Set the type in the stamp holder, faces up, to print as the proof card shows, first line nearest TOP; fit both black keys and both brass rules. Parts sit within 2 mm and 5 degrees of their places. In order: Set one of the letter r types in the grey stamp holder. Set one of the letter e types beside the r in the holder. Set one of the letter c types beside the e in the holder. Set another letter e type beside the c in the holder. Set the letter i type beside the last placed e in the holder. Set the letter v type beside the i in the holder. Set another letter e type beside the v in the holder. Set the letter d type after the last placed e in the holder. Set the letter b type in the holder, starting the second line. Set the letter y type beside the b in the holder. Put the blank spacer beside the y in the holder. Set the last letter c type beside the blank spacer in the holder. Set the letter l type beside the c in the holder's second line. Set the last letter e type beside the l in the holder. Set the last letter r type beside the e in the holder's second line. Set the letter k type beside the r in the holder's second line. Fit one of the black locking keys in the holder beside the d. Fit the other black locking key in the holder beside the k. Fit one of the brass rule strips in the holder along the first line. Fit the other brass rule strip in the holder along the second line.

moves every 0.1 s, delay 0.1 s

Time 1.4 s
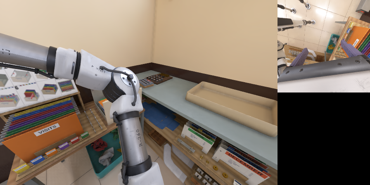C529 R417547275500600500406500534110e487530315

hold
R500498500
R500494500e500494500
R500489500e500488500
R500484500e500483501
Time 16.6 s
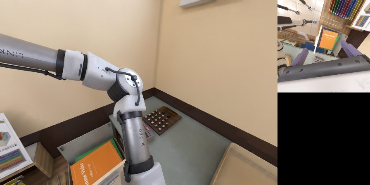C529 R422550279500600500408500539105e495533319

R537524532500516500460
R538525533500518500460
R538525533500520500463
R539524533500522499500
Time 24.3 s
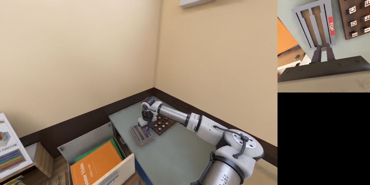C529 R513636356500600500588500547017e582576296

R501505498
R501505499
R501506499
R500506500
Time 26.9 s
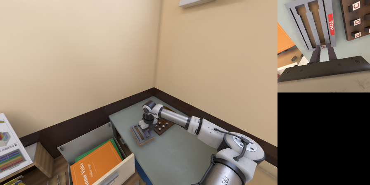C529 R517639356499600500587501549024e583578294

R538502526500491500500
R540509528501490499500
R536511525501492499500
R528511520501495499500
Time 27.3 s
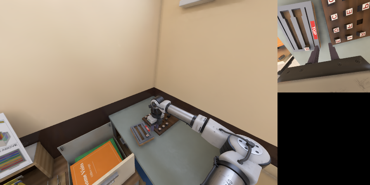C529 R531640367500600500581500559032e584580292

R520510514
R510506507
R504502502500500500500
hold
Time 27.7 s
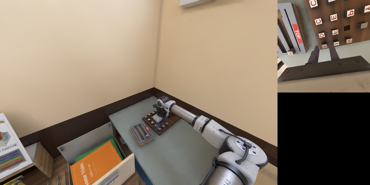C529 R539643372500600500579500561032e584581293

hold
R500505500
R500511500
R500513500
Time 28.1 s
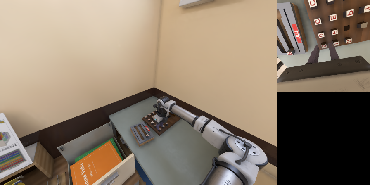C529 R539644372500600500579500561032e584582293

R500510500
R500506500
R500504500
hold
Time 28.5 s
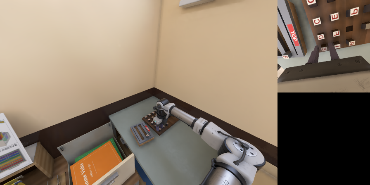C529 R539648372500600500579500561032e584584293

hold
R500500500500500500468
hold
hold
hold
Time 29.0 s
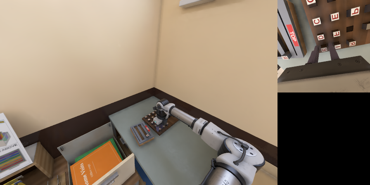C529 R539648372500600500579500561020e584584293

hold
hold
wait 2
R500493500
R500486499
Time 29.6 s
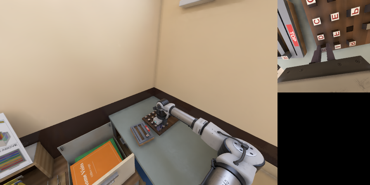C529 R539648372500600500579500561017e584584293

R498478499
R494474498500501500500
R483475492500504500500
R472479486499507500500
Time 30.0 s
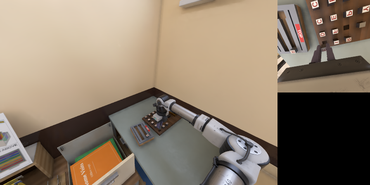C529 R537639371500600500580500560017e584579293

R464488483499508500500
R460497481499508501500e495501508
R463503482500507501500
R468505485500505501500
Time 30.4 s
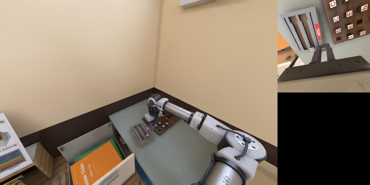C529 R520635362500600500587500550017e582577296

R475505488
R482504491
R490502495
hold
